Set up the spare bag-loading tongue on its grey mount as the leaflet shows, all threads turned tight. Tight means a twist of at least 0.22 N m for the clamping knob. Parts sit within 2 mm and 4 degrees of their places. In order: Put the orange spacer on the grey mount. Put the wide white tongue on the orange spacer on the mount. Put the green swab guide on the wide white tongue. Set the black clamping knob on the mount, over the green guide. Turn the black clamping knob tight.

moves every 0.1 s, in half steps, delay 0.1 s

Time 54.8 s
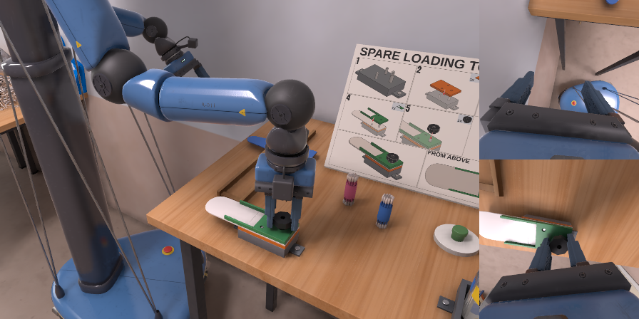C532 R517619382500600500595500469033e445560416 L469617529555582484449518416094e362541544

R500500498500612500500
R500500498500612500500
R500500498500612500500
R500500498500612500500
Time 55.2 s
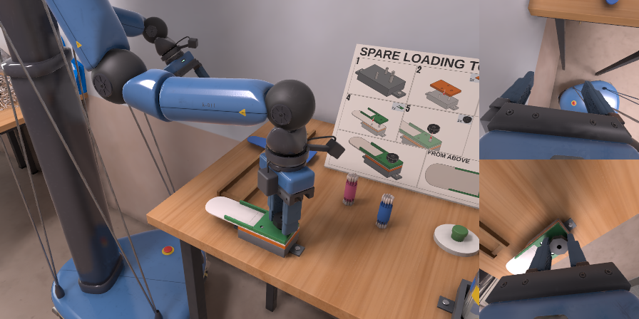C532 R517619382500600500538500407033e445560416 L469617529555582484449518416094e362541544

R500500498500586500500
R500500498500540500500
R500498498500510500500
hold
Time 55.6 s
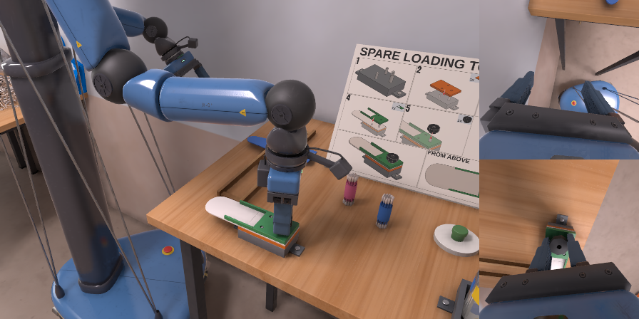C532 R517619382500600500478500402033e445560416 L469617529555582484449518416094e362541544

hold
R500498500500500500512
hold
hold
hold
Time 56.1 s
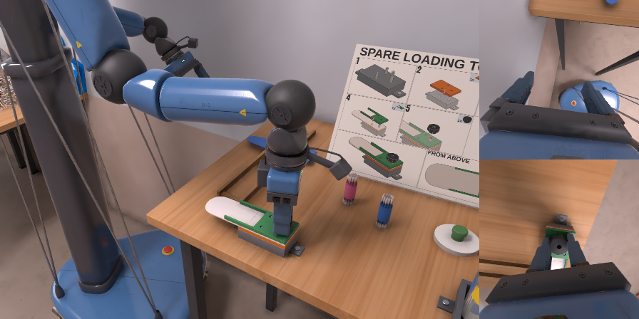C532 R517619381500600500477500403035e445560416 L469617528555582484449518416094e362541544

hold
hold
R500500500500474500500
R500500500500430500500
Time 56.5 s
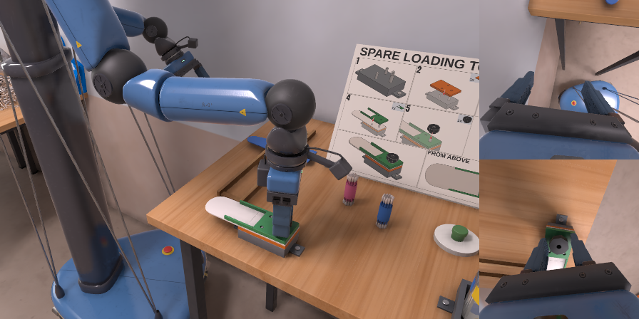C532 R517618381500600500480500402045e445560416 L469617528555582484449518416094e362541544

R500500500500400500500
R498500500500390500500
R498500500500390500500
R500500500500392500500
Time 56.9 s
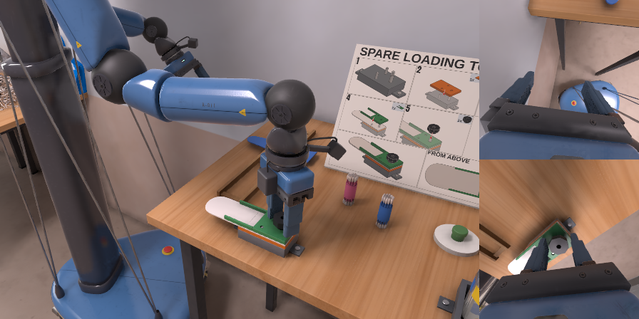C532 R517619381500600500553500415045e445560416 L469617528555582484449518416094e362541544

R500500500500390500500
R500500500500390500500
R500500500500390500500
R500500500500390500500
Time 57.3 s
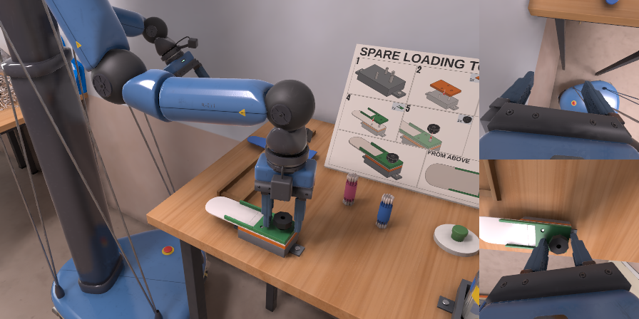C532 R517619381500600500598500482045e445560416 L469617528555582484449518416094e362541544

R500498500500390500500
R500498500500390502500
R500500500500390500500
R500500500500390500500
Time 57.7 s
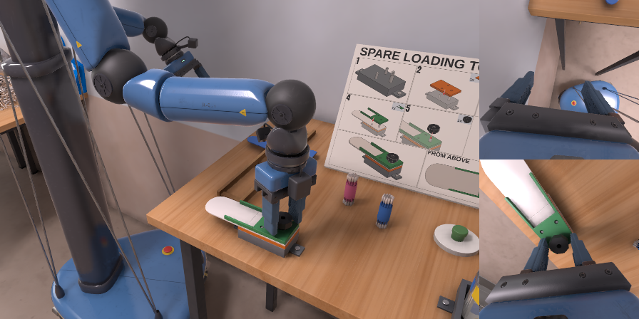C532 R517618381500600500578500562045e445560416 L469617528555582484449518416094e362541544

R500500500500390500500
R500500500500392500500
R500498500500392500500
R500498500500390500500
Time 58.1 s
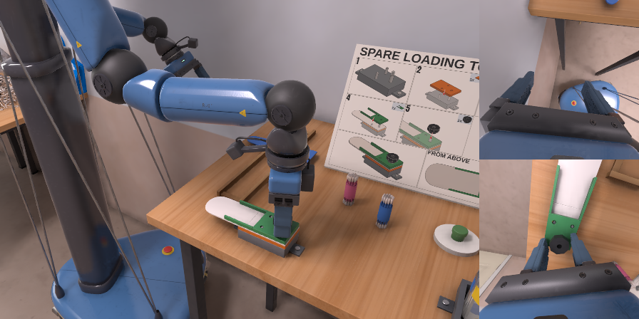C532 R517619381500600500506500600045e445560416 L469617528555582484449518416094e362541544

R500500500500390500500
R500500500500390500500
R500500500500390500500
R500500500500390500500
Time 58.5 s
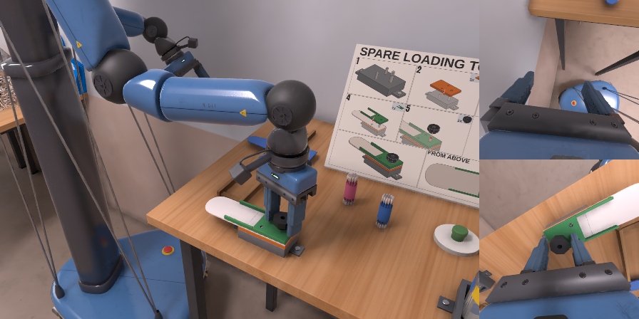C532 R517619381500600500429500570045e445560416 L469617528555582484449518416094e362541544

R500498500500390500500
R500498500500390500500
R500500500500390498500
R500500500500392498500
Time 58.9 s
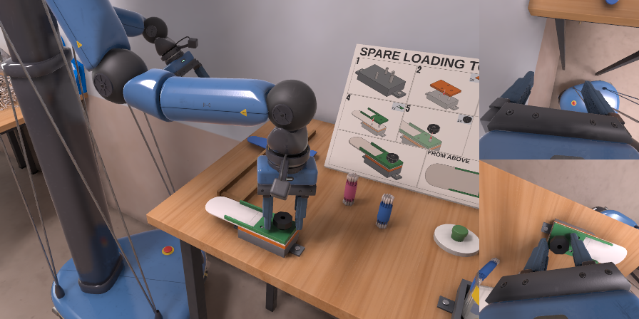C532 R517618381499600500400499503045e445560416 L469617528555582484449518416094e362541544

R498500500500416500483
R498500500500460500500
hold
R500500500500500500500
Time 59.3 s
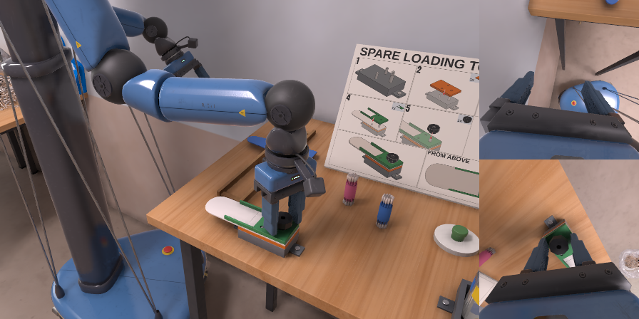C532 R517619381500600500415500447045e445560416 L469617528555582484449518416094e362541544

hold
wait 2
R500498500500500500493
R500498500500526500500
R500498500500570500504
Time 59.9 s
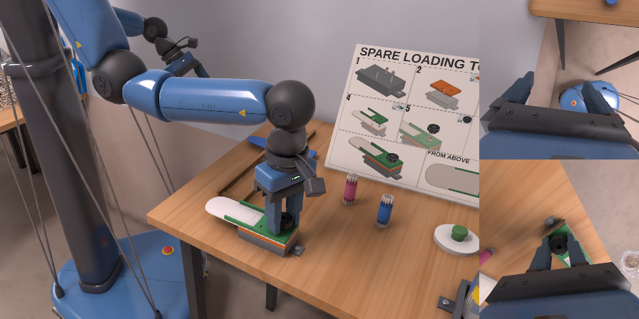C532 R517619381500600500415500447033e445560416 L469617528555582484449518416094e362541544

R500498500500600500500
R500498500500608500500
R500498500500610500500
R500500500500610500500
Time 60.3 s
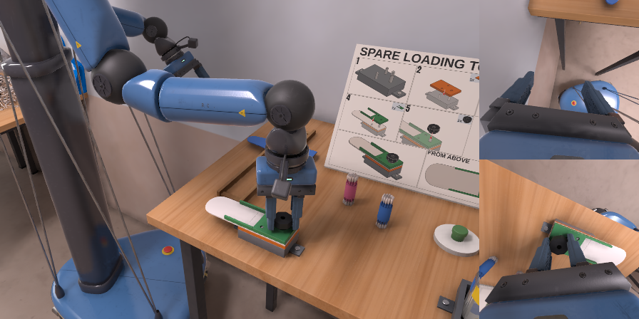C532 R517619381500600500401500511033e445560416 L469617528555582484449518416094e362541544

R500498500500610500500
R500498500500610500500
R502498500500610500500
R502498500500610500500
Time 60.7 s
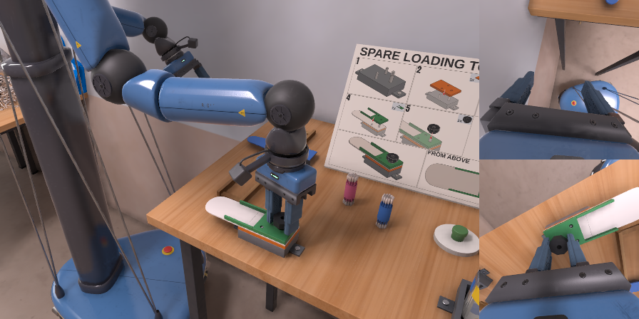C532 R517619381500600500442500582033e445560416 L469617528555582484449518416094e362541544

R502498500500610500500
R502498500500610500500
R502498498500610500500
R502498498500610500500
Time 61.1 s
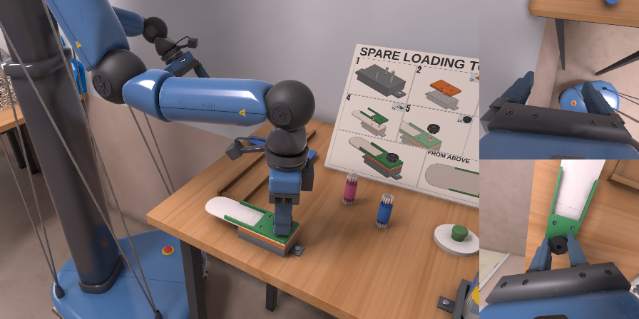C532 R517619382500600500523500597033e445560416 L468617528555582484449518416094e362541544

R502498498500610500500
R502498498500610500500
R502498498500610500500
R502498498500610500500
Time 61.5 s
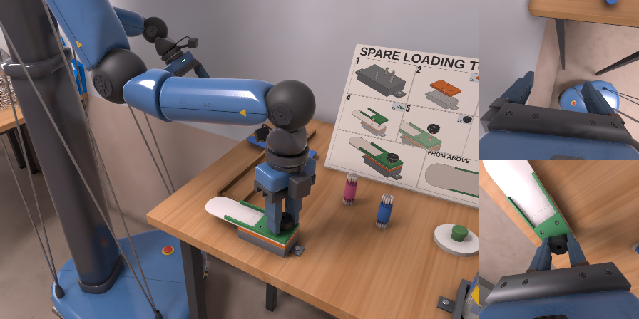C532 R517619382499600500588500548033e445560416 L469617529555582484449518416094e362541544

R502498498500610500500
R502498498500610500500
R500498498500610500500
R500498498500610500500
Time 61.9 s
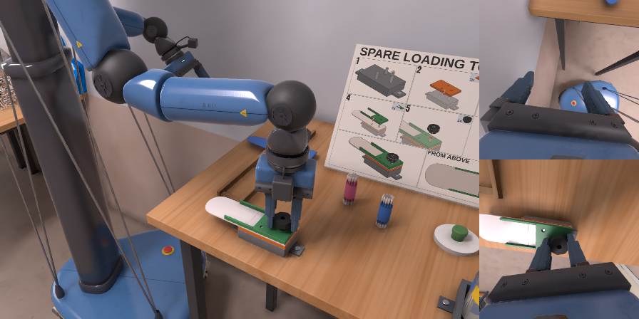C532 R517619382499600500597501476033e445560416 L469617529555582484449518416094e362541544

R500498498498610500500
R500498498498610500500
R500498498500610500500
R500498498500610500500
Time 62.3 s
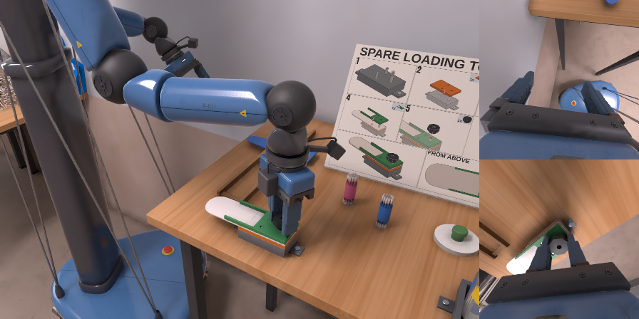C532 R517619382500600501537501407033e445560416 L469617528555582484449518416094e362541544

R500498498498584500500
R500498498498540500500
hold
hold
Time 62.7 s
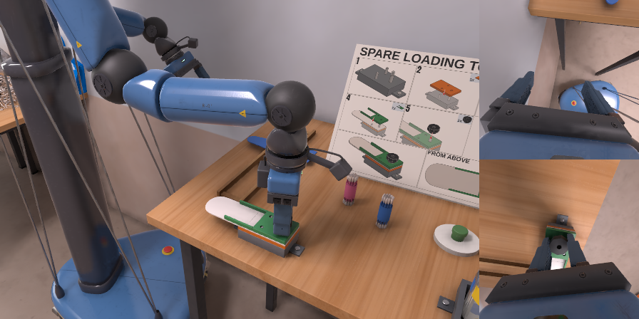C532 R517619382500600500479500402033e445560416 L469617528555582484449518416094e362541544

R500498498500500500512
hold
hold
hold
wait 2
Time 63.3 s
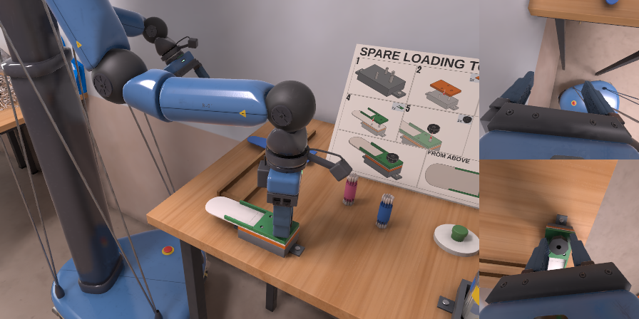C532 R517619381500600500477500403045e445560416 L469617528555582484449518416094e362541544

R498500502500492500500
R498500502500452500500
R500500502500410500500
R500500500500394500500
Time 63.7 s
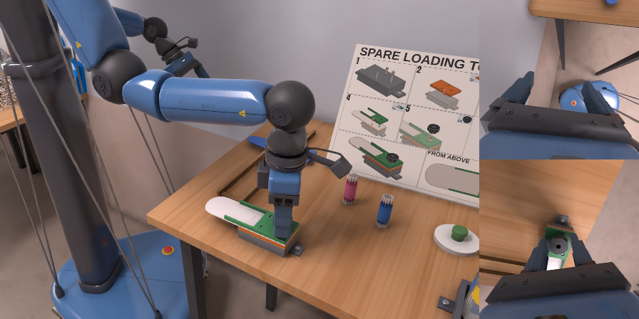C532 R517619381500600500485500401045e445560416 L469617528555582484449518416094e362541544

R500500500500392500500
R500500500500390500500
R500500500500390500500
R500500500500390500500
